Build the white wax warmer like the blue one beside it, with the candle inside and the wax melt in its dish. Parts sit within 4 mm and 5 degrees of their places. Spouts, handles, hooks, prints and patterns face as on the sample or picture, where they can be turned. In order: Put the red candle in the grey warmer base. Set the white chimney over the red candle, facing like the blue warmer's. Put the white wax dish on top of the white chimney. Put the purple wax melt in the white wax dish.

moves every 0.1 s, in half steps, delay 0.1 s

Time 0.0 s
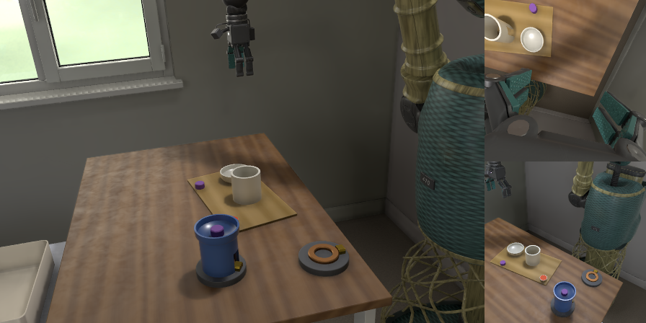C525 R491585597500600499477501597112e592495538

hold
R499506487
R497516466502500501500e507502488
R496526438e515500485
R494532413500500500493e523496492
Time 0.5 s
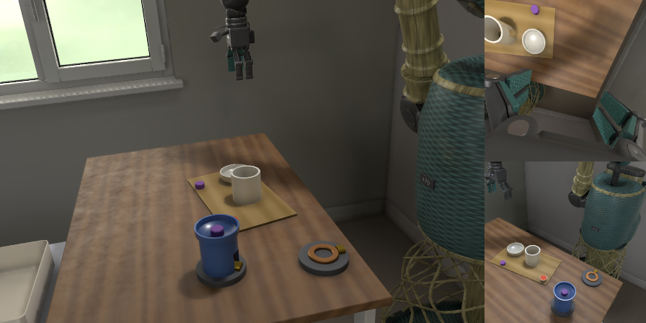C525 R490587592500600500477500597112e592496537

R493536399500500500500e524492504
R493536395500500500484e519494497
R493534395e512496497
R493532393497500501485e509500493
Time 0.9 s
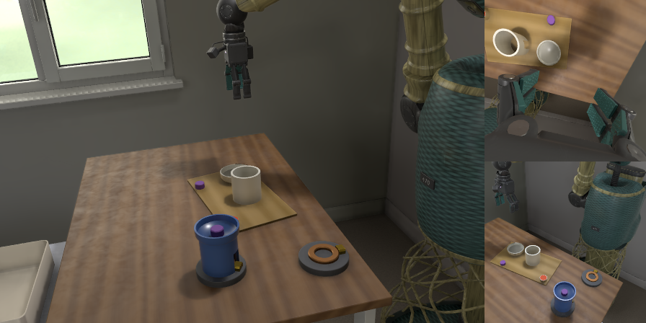C525 R489595571500600501477499597093e596495535

R493532395e504500500
R493532395499500502486e498500504
R491532394e491496520
R491534394498500499491e483498519
